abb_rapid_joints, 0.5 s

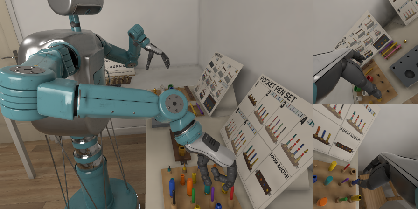R joints 106 81 -111 94 -123 50 -122, 519 -546 117, 3 -1 -100, 87 -50 3, 13, tips 15 27 125, 15 67 125, 6 44 74. L joints 51 48 -23 143 52 -115 56, 409 238 225, 0 0 -100, -100 0 0, 96, tips 15 12 123, 21 -106 124, 4 -106 125. Torso joints 286. Base. Camera 388 -909 492, 0 92 -40, 100 -3 -7
T_ROB_R: MoveAbsJ [105.8,81.2,-111.2,93.9,-122.9,50.2,-122.1], vmax, fine, tool0;
T_ROB_R: g_MoveTo 12.9;
T_ROB_R: Set_thumb [14.9,27.3,124.7];
T_ROB_R: Set_index [15.2,66.7,125.2];
T_ROB_R: Set_middle [6.2,43.7,74.0];
T_ROB_L: MoveAbsJ [51.3,47.7,-23.1,143.4,52.3,-115.1,55.9], vmax, fine, tool0;
T_ROB_L: g_MoveTo 96.0;
T_ROB_L: Set_thumb [15.2,12.0,123.1];
T_ROB_L: Set_index [21.2,-105.7,124.2];
T_ROB_L: Set_middle [4.1,-106.2,125.3];
Set_torso [285.6];
Set_base [0.0,0.0,0.0];

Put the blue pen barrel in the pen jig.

T_ROB_R: MoveAbsJ [102.5,80.2,-111.8,89.5,-122.9,45.3,-122.8], vmax, fine, tool0;
T_ROB_R: g_MoveTo 12.7;
T_ROB_R: Set_thumb [15.1,26.7,124.7];
T_ROB_R: Set_index [14.7,66.7,125.0];
T_ROB_R: Set_middle [6.0,43.0,73.5];
T_ROB_L: MoveAbsJ [51.4,47.6,-23.1,143.4,52.4,-115.2,56.0], vmax, fine, tool0;
Set_base [-0.1,-0.1,0.0];
